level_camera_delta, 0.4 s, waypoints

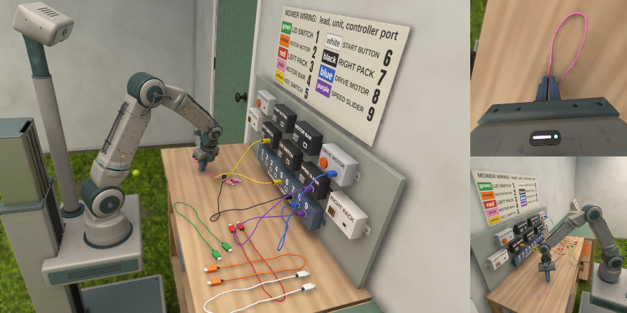R -97 727 1190, -18 97 18, 70 0 71, 3. Base. Camera 1562, 4 48 88, 100 -7 0

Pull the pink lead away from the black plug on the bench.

R506470497500500500497 B500500500
